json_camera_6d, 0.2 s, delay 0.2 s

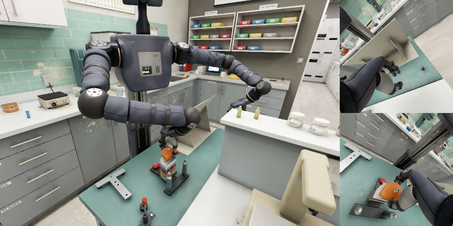R -5 166 693, 0 92 39, -62 -31 72, 56, tips 15 11 124, 24 81 125, 6 81 125, -10 42 56, -22 41 51. L 401 23 958, -1 92 39, 86 21 -47, 23, tips 15 -28 124, 24 -66 126, 6 -66 125, -10 -40 66, -21 -39 59. Base. Camera 566, 1 -92 -39
{"right": {"position": [-0.005, 0.166, 0.693], "rotation": [-0.781, 0.245, -0.574, -0.624, -0.308, 0.718], "gripper": 0.056, "thumb": [0.015, 0.011, 0.124], "index": [0.024, 0.081, 0.125], "middle": [0.006, 0.081, 0.125], "ring": [-0.010, 0.042, 0.056], "little": [-0.022, 0.041, 0.051]}, "left": {"position": [0.401, 0.023, 0.958], "rotation": [0.512, -0.328, 0.794, 0.859, 0.208, -0.468], "gripper": 0.023, "thumb": [0.015, -0.028, 0.124], "index": [0.024, -0.066, 0.126], "middle": [0.006, -0.066, 0.125], "ring": [-0.010, -0.040, 0.066], "little": [-0.021, -0.039, 0.059]}, "base": [0.000, 0.000, 0.000]}

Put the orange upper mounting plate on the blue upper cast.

{"right": {"position": [-0.016, 0.186, 0.689], "rotation": [-0.642, 0.295, -0.708, -0.767, -0.260, 0.587], "gripper": 0.041, "thumb": [0.016, 0.026, 0.123], "index": [0.023, 0.074, 0.125], "middle": [0.006, 0.074, 0.123], "ring": [-0.011, 0.042, 0.056], "little": [-0.021, 0.041, 0.052]}, "left": {"position": [0.401, 0.023, 0.958], "rotation": [0.512, -0.328, 0.794, 0.859, 0.208, -0.468], "gripper": 0.023, "thumb": [0.015, -0.028, 0.124], "index": [0.024, -0.066, 0.126], "middle": [0.006, -0.066, 0.125], "ring": [-0.010, -0.041, 0.066], "little": [-0.021, -0.039, 0.059]}, "base": [0.000, 0.000, 0.000]}
